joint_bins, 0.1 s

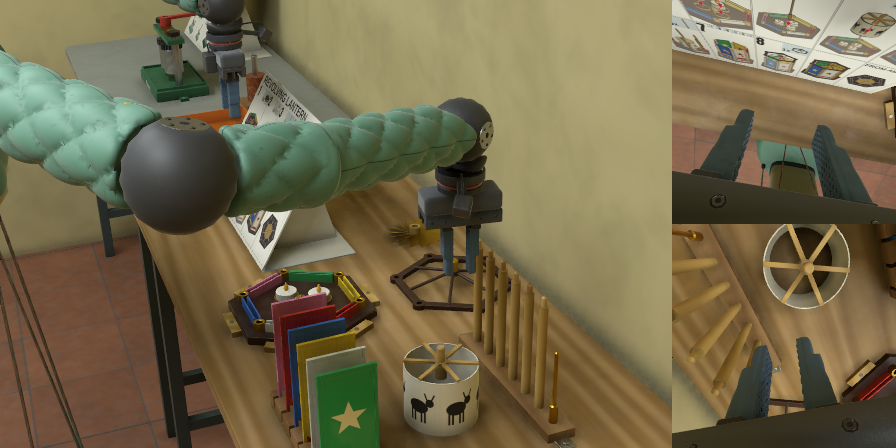R joints 83 65 -95 98 -95 79 -46, 769 -476 221, 0 0 -100, -98 18 0, 22. L joints 83 57 -92 127 -98 86 -110, 607 223 272, 0 0 -100, 0 -100 0, 50. Torso joints 779. Base. Camera 192 -1670 920, 28 86 -43, 94 -33 -4

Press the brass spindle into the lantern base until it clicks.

128 128 130 119 130 130 119 52 128 128 128 128 128 128 128 117 128 128 128 128
